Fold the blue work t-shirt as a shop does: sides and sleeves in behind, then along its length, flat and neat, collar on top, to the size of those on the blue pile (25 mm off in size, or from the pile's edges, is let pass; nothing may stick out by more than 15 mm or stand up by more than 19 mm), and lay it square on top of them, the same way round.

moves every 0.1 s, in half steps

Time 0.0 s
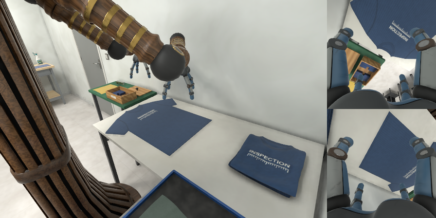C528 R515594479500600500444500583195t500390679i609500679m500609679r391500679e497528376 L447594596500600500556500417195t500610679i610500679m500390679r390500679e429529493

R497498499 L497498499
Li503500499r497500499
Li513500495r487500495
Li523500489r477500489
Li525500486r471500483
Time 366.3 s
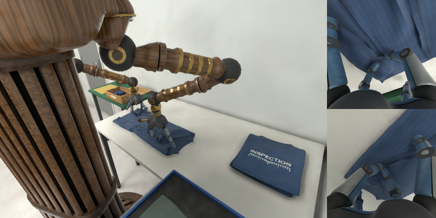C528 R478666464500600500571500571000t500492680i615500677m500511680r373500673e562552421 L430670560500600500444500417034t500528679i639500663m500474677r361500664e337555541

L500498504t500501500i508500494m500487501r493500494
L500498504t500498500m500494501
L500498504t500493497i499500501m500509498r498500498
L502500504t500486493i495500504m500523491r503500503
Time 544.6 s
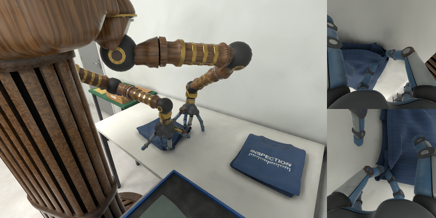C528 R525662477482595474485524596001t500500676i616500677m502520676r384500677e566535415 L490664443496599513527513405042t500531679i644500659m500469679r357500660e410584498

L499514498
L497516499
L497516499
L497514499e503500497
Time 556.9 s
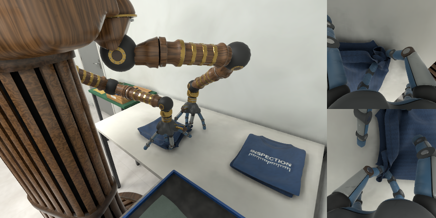C528 R528663483483596477486520597001t500500676i616500677m502520676r384500677e566536417 L493668449499600503530503405042t500531679i646500657m500470679r354500658e405585501

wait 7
Lm500499500
hold
hold
L499500498503500501500
L499502498507500501500
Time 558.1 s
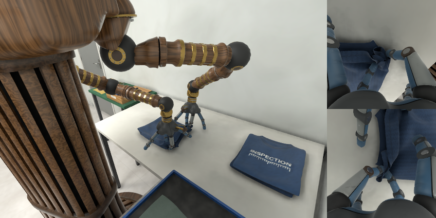C528 R528663483484596477486520597000t500500676i616500677m502520676r384500677e566536417 L493668449498600505530505405042t500531679i646500657m500469679r354500658e406585501

L498504496510500502500
L500504496512500504500
L500504496512500504500
L498504496512500504500e528486484
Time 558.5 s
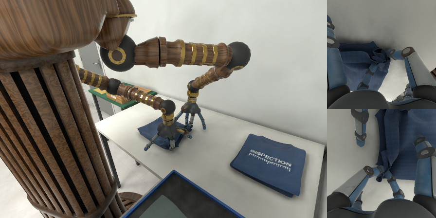C528 R528663483484596477486520597000t500500676i616500677m502520676r384500677e566536417 L493669448495599513529514405042t500531679i646500657m500469679r354500658e410584498

L498504496510500504500
L498504496508500503500m500501501
hold
Lt500502501
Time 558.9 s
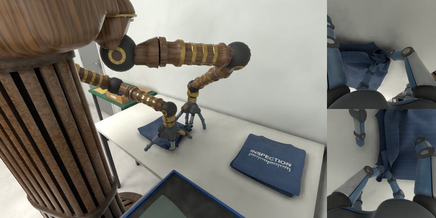C528 R528663483484596477486520597000t500500676i616500677m502520676r384500677e566536417 L493669448494598517529519406041t500529678i646500657m500469680r354500658e414582495

hold
Lt500503501m500501499
hold
L497504499503500501500t500497501m500507499
L497504499504500500500m500506500
L497504499507500501500t500497501
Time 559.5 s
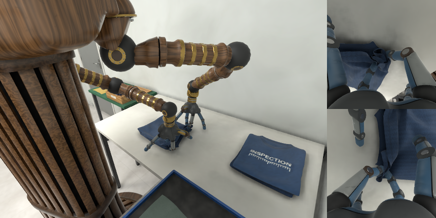C528 R528663483484596477486520597000t500500676i616500677m502520676r384500677e566536417 L493669448494598518529519406037t500528678i646500657m500471679r354500658e414582495

Lt500497501m500506500
L496506502505500502500t500497501m500507500
L496506502507500501500t500497501m500507499
L496506500507500501500t500497501m500508499
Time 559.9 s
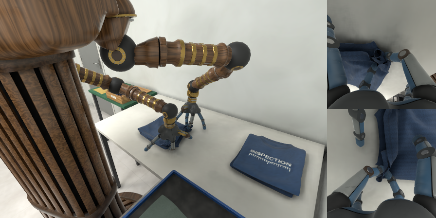C528 R528663483484596477486520597000t500500676i616500677m502520676r384500677e566536417 L493669448493597522529523407025t500521678i646500657m500477680r354500658e416582493

L497506497505500502500t500497501m500508499
L497506497505500502500t500497501m500507499
L496508500505500502500t500497501m500503498
L496508500505500502500t500497501m500502498
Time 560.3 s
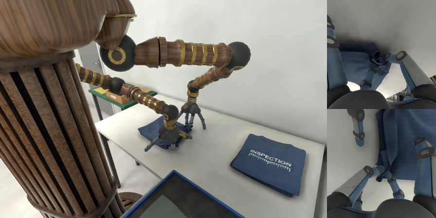C528 R528663483484596477486520597000t500500676i616500677m502520676r384500677e566536417 L493670448491596527528528408014t500514678i646500657m500481680r354500658e418581491

L497508497505500502500t500497501
L497510497505500502500t500497501
L496510500t500497501
L496510500503500501500t500498501
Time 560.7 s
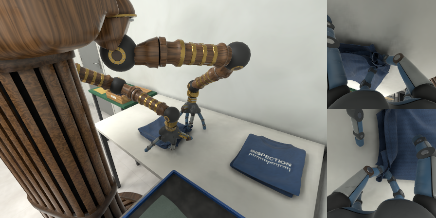C528 R528663483484596477486520597000t500500676i616500677m502520676r384500677e566536417 L493670448490595530528531409010t500509678i646500657m500480680r354500658e420581489

Lt500497501
Lt500497501
Lt500497502m501503499
L494508500t500498499m501509496
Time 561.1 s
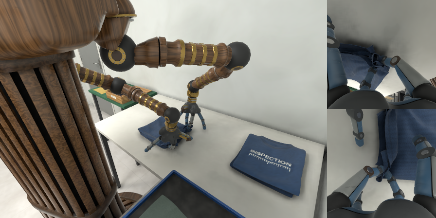C528 R528663483484596477486520597000t500500676i616500677m502520676r384500677e566536417 L493670448490595531528533410006t500504679i646500657m499479680r354500658e420581489

Lt500490493i496500503m501523488r506500505
L494508500500500500500t500482486i493500506m501535479r508500506
Lt500479485i492500506m501537476r508500506
Li492500506r508500506
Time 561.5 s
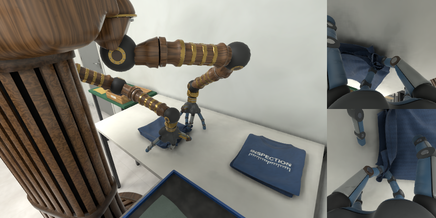C528 R528663483484596477486520597000t500500676i616500677m502520676r384500677e566536417 L493670448490594532528533410002t500503678i640500662m499482679r361500663e420581489

Li492500506r508500506
Li492500505r508500505
Li492500505r508500505
Li492500505r508500505
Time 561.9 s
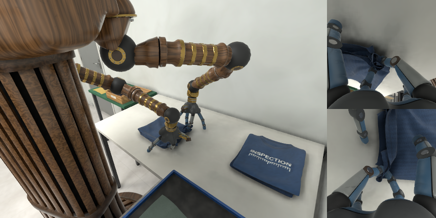C528 R528663483484596477486520597000t500500676i616500677m502520676r384500677e566536417 L493670448490594532528533410002t500503678i632500668m499482679r369500669e420581488

Li492500505r508500505
Li492500505r509500505
Li491500504r509500504
Li493500503r507500503
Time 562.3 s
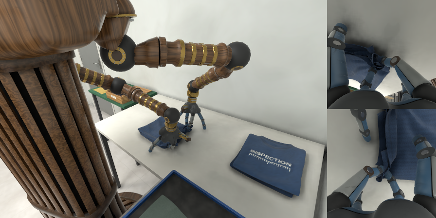C528 R528663483484596477486520597000t500500676i616500677m502520676r384500677e566536417 L493670448490594532528533410002t500503678i623500674m499482679r379500674e420581488

Li495500502
Li497500501
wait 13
R497496499
R497492499504500498500 L495498498497502497500
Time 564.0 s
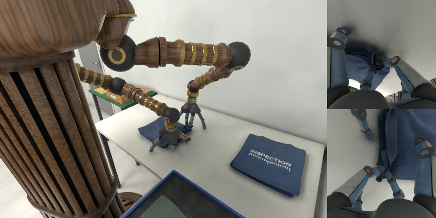C528 R528662483484596477486520597000t500500676i616500677m502520676r384500677e566535417 L493670448490594532528533410002t500503678i615500677m499482679r384500676e420581488

R497486499506500500500 L493490499494504492500
R497482499507498501500 L494482500494504490500
R497480499510498502500 L494474500493506488500e481492532
R496476500510500502500 L496466500493506488500
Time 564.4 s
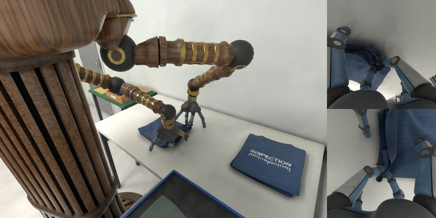C528 R528659483483597483484515598001t500500676i616500677m502520676r384500677e567533413 L493667448498596528527528408001t500503678i615500677m499482679r384500676e416580495

R495474498509500501500 L496462500495506487500
R494474500509500501500e504484483 L494462502495506489500
R494474502507500501500 L494462502496506491500
R494474502506500500500 L493462505496506491500
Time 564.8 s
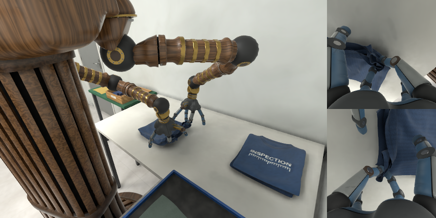C528 R528654484483598489484509598001t500500676i616500677m502520676r384500677e568529408 L493658449507597524524522406001t500503678i615500677m499482679r384500676e411579501

R490474502508498499500 L492462506497504493500e483486527
R491474504508498499500 L490464506497504493500e487484525
R491474504506500500500 L487466505498504494500e486488523
R491478504 L488468507498504496500t500479485e486490519
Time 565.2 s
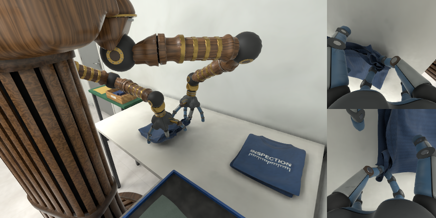C528 R526649485484598494484503599001t500500676i616500677m502520676r384500677e568526405 L491651450514597522522518404001t500503678i615500677m499482679r384500676e407577507

R489480505504500498500 L490470508498504496500e489490515
R491484504 L490476508e491492515
R493486503502500499500 L489484505e495494509
L494490500502500499500
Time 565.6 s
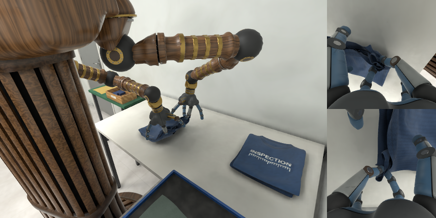C528 R525646486484599496484502599001t500500676i616500677m502520676r384500677e569524405 L490646452516597520521517404001t500503678i615500677m499482679r384500677e404575511

hold
L497498499500500500500
hold
hold
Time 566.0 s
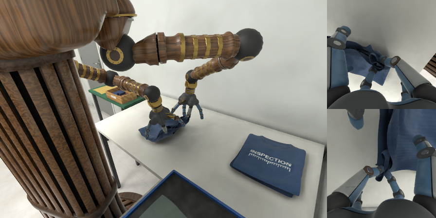C528 R525645487484599496484502599001t500500676i616500677m502520676r384500677e569524405 L489645452516596521521517404001t500503678i615500677m499482679r384500677e404575511

hold
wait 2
R496490500 L496492500
R493484503502500499500 L493486503
R492480506 L490480506501502497500
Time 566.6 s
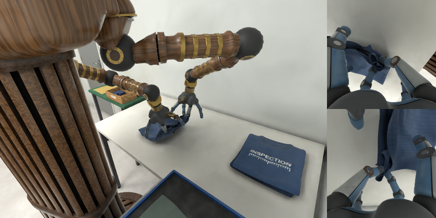C528 R524643487485599497484501599001t500500676i616500677m502520676r384500677e569523405 L489643453517596521521517404001t500503678i615500677m499482679r384500677e404574512

R490478506502500499500 L490478506
R488476507502502499500 L488478507
R488476507502502499500 L489476509502500499500
R489474509 L488474512e495484515
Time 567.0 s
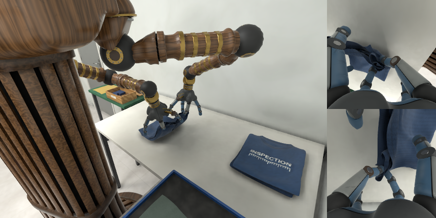C528 R522639489485599498485500599001t500500676i616500677m502520676r384500677e569521405 L487639454518596521520518404001t500503678i615500677m499482679r384500676e402573514

R489472511502500499500 L487472510501502497500e494482516
R486470512 L485470511503502497500e491486515
R483468511503502501500 L484468513e491486515
R484468513504502500500 L483468516502502499500e490484517
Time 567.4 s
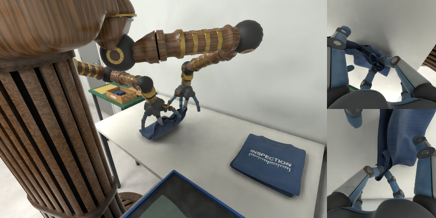C528 R519632492485599500485498599001t500500676i616500677m502520676r384500677e568518406 L484632458520595523519519404001t500503678i615500677m499482679r384500677e400570518

R484466513 L482468514502502499500e490484517
R482466514502500499500 L480466515504502498500
R479464517502500499500e498482516 L479464517
R478464520504502498500e497478519 L478464520504502498500
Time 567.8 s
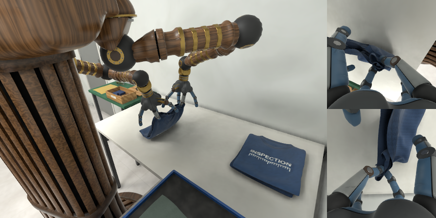C528 R517626495486599501486497599001t500500676i616500677m502520676r384500677e568514409 L481626461522595524518520404001t500503678i615500677m499482679r384500677e397566522

R476462521 L477466523504502498500
R477462523502502499500 L475464523504502498500
R475462523504502498500 L471462525506502498500
R471462525 L470462528506502498500e477476523
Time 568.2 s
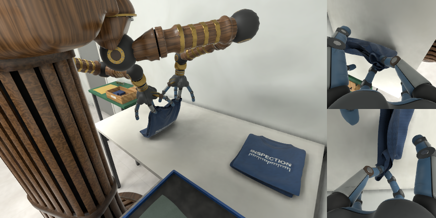C528 R511617502487599504487494599001t500500676i616500677m502520676r384500677e567509413 L475617468524593527516523404001t500503678i615500677m499482679r384500677e391562527

R470460526504500498500 L470462528506502498500e474474526
R472460527504502498500 L470462528506504498500e471474525
R472462527504502498500 L471462529506504498500e470476521
R474462526 L473464529504502500500e472476520
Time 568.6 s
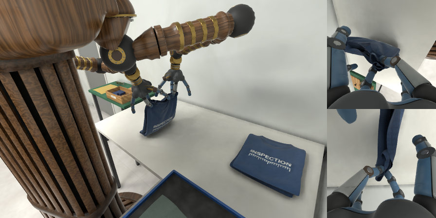C528 R506609508488599506488492599001t500500676i616500677m502520676r384500677e566505419 L469609475527592529515526405001t500503678i615500677m499482679r384500677e385557532

R476464525502502499500 L474464526504502500500e474476520
R480464524504504500500 L478466524504504500500e476476516
R481466521 L480466524504504500500e476474516
R480466519503502501500 L480466524507502501500e481470517
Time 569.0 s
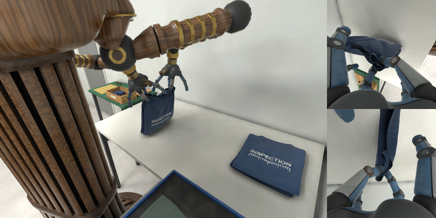C528 R502601513488599508490490599001t500500676i616500677m502520676r384500677e564501423 L465601481528591532512530405001t500503678i615500677m499482679r384500677e379551536

R481466521502504499500 L478468524507502501500e481450521
R485468521502506499500 L480468526504504500500e477434523
R486468523503506501500 L481468527504504500500e472446520
R489470520503504501500 L484472524504504500500e475468513
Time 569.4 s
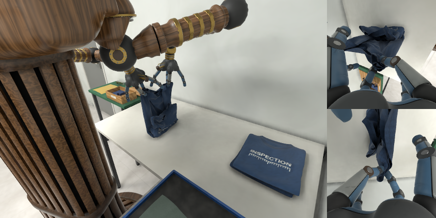C528 R499594519488599510494489599000t500500676i616500677m502520676r384500677e562498427 L461595487529589535509533406001t500503678i615500677m499482679r384500677e375540540

R493474514502504499500 L487474521504504500500e478478509
R498476510502506499500 L492476516504504500500
R500478506503508501500 L495480515504504500500
R505482502503508501500 L498482512504506500500
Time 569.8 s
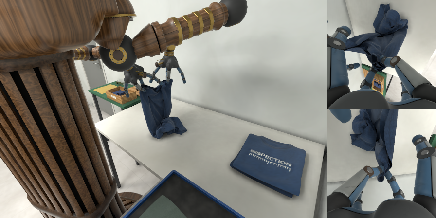C528 R499590521489599512499488599000t500500676i616500677m502520676r384500677e562496427 L460590491530588536506536407001t500503678i615500677m499482679r384500677e371536542

R507484501504506498500 L502482510506506500500
R509484501504506498500 L502484510506506500500
R509484501502508499500e500488494 L500486511504508500500
R508486499502510499500 L502488510504508500500
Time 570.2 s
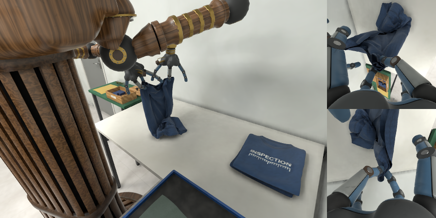C528 R502587521490598515505486599000t500500676i616500677m502520676r384500677e562493425 L461587494532587538501540408001t500503678i615500677m498482679r384500677e369532543

R510488498504510498500 L501488508504508500500
R512490497504508498500 L503490507504508500500
R513490495504508498500 L505490507504508500500
R513490495504510498500 L505492507504508500500
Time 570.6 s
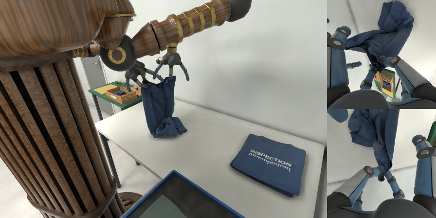C528 R505585521492598518511483598000t500500676i616500677m502520676r384500677e562491422 L463585496534586539495543410001t500503678i615500677m498482679r384500677e369530543

R511492495502510499500 L505494507504508500500e493486503
R511494495502508499500 L505494507504506498500
R513494495504506498500 L504494505504506498500
R510494494504506498500 L505496502503506501500
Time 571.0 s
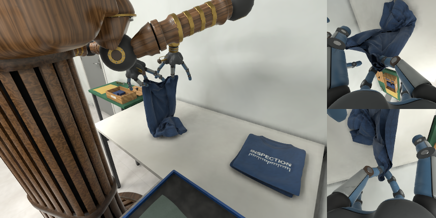C528 R508584520494598520517481597000t500500676i616500677m502520676r384500677e563490418 L465584497536585540490546412001t500503678i615500677m498482679r384500677e368528544

R508496492502506499500 L505496502503506501500
hold
hold
hold
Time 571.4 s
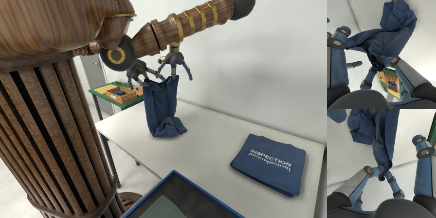C528 R509584520495598521519480596000t500500676i616500677m502520676r384500677e563490417 L466584498536584540488546412001t500503678i615500677m498482679r384500677e368527544

hold
hold
L497498497
hold
L497498497
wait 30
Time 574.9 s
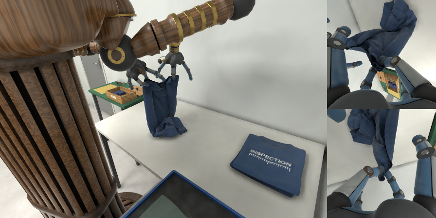C528 R509584520495598521519481596000t500500676i616500677m502520676r384500677e563490417 L465584497536584540488546412001t500503678i615500677m498482679r384500677e368527544

R489498505499498498500 L489500500497498499500
R480502510497496499500e494502528 L482502503497496499500
R474504515498494501500e492504534 L477506507498494501500
R470504517498492501500 L475506508496494502500
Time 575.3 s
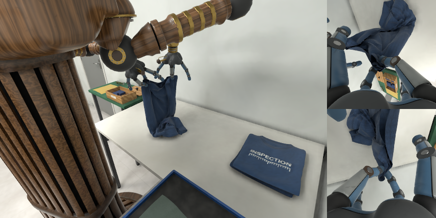C528 R506585522494598520516482597000t500500676i616500677m502520676r384500677e562490421 L463585498535585539491545411001t500503678i615500677m498483679r384500677e365528544

R468506518498492501500 L474506506496494500500
R465508521496490502500 L471508508496494500500e467504505
R462510523496490502500 L470510510494492502500
R458510524498490501500 L467510514494492502500
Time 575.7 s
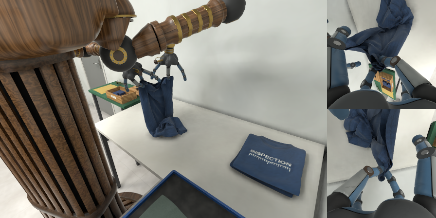C528 R499587527492598516509484598000t500500676i616500677m502520676r384500677e560493430 L457587501533587538495541409001t500503678i615500677m498483679r384500677e359530545

R457512527497490499500e483512557 L464512513494492500500
R455514527496490500500e480512560 L462514514494492500500
R453514528496490502500e479518559 L461516516492492501500
R453516528496490502500e477524559 L460518519492492501500
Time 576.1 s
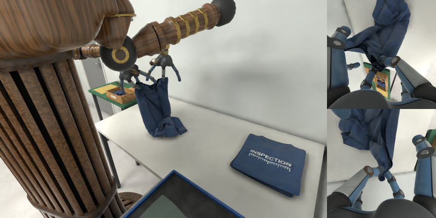C528 R490590533490599513502487599000t500500676i616500677m502520676r384500677e556495442 L449590504530589535501536407001t500503678i615500677m499483679r384500677e349533546

R454518530496492500500e472524564 L461518521494492500500
R453520533496492500500e472524562 L459520521491492499500
R450522532496492502500e466524564 L457522522491492499500
R448524532496492502500 L455524523492492501500
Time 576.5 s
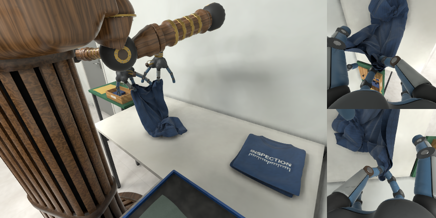C528 R480595540489599508495491600000t500500676i616500677m502520676r384500677e550500455 L441595510528591531506530405001t500503678i615500677m499483679r384500677e336538545

R448526532496494500500 L455526523490494502500
R450526532496494500500 L456528525490494502500e434516487
R451528533496494500500 L454530526492494501500m501534477
R451530533496494500500 L457530527492494501500
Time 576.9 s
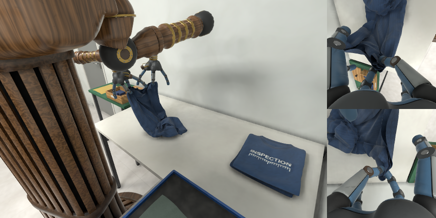C528 R470601548488599503490496599000t500500676i616500677m502520676r384500677e542506467 L432602515525593526511524403001t500503678i615500677m499483679r384500677e321542543

R451532533496494500500e452528557 L457530527490494502500
R455532532496494500500 L459532526492494501500
R457530531 L461532527494496500500
R458532530498496501500 L461532527493496503500e448508480
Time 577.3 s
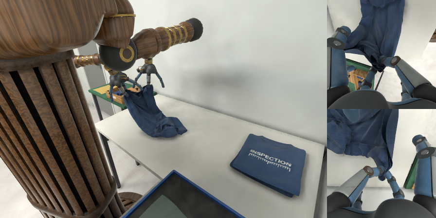C528 R461608555488599499486500599000t500500676i616500677m502520676r384500677e533512479 L424608521524595521514518403001t500504678i615500677m499483679r384500677e307547538

R461532531497496499500 L463530526493496503500e451504481
R462532529499496498500 L465530525494498500500e456510477
R464530528499496498500 L467532525494498500500e454512478
R465530525 L466530523496498500500
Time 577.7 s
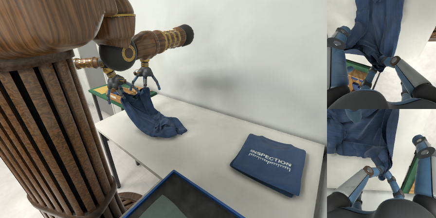C528 R451617563489599496483503599000t500500676i616500677m502520676r384500677e523518487 L415617528522596516516513402001t500504678i615500677m499483679r384500677e297548533

R469530524500498500500 L468530522496498502500
R471528523499498498500 L472528522496498502500
R474526522499498498500e451520529 L475528519496498502500
R476526521 L477526518496498502500
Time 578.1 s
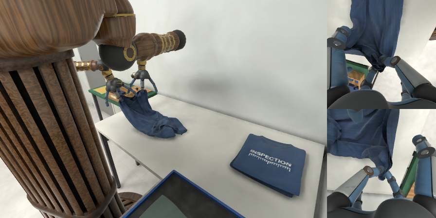C528 R444623569490599494481504598000t500500676i616500677m502520676r384500677e513523493 L408624533521597513518510402001t500504678i615500677m499483679r384500677e290550529

R479524517502498499500 L478524516496498502500
R480522515 L480522515
R484516513 L486516512498500501500
R487514510499500498500 L489514509
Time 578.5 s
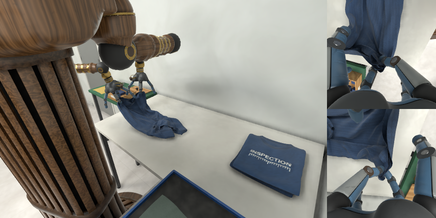C528 R440628573490599494480504598000t500500676i616500677m502520676r384500677e507528497 L404628536521597511518508402001t500504678i615500677m499483679r384500677e286552526

R495508504 L492508506
hold
hold
R501496497
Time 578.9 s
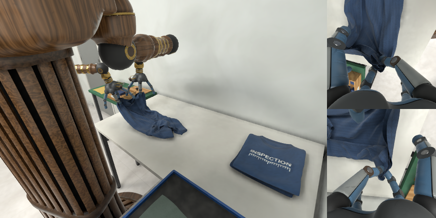C528 R439630574491599493480505598000t500500676i616500677m502520676r384500677e505528498 L403630538521597511518507402001t500504678i615500677m499483679r384500677e285552525

hold
hold
L503498497
R503498497 L506498498
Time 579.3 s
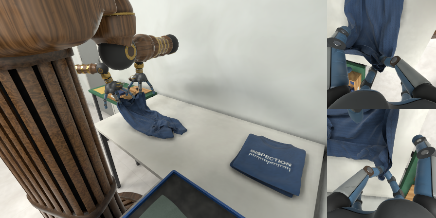C528 R439630574491599493480505598000t500500676i616500677m502520676r384500677e504528498 L403630538520597511518507402001t500504678i615500677m499483679r384500677e285552526

hold
L503498497
hold
hold
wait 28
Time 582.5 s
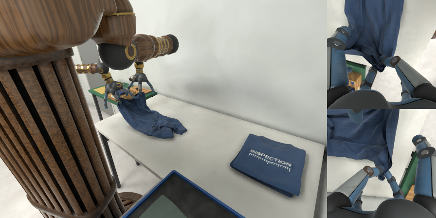C528 R439630574491599493480505598000t500500676i616500677m502520676r384500677e505528498 L403630538520597511518507402001t500504678i615500677m499483679r384500677e286552526

R496504502 L496504502498500501500
R492510506 L490512506496500500500e493500499
R487516510500498500500e470514512 L486518508496500500500e492500497
R486520512 L483520511494500500500
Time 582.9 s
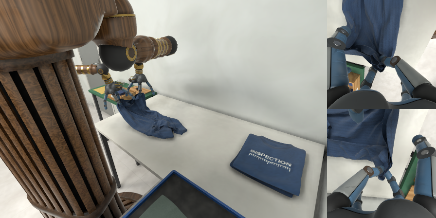C528 R437632575491599493480505598000t500500676i616500677m502520676r384500677e502530499 L401633539520598508518505402001t500504678i615500677m499483679r384500677e284552525

R485522515501498497500 L482522514494500500500
R484528513 L482526514494498500500
R482528514502498499500 L480528515494498500500
R483530516502498499500 L479532513492500501500
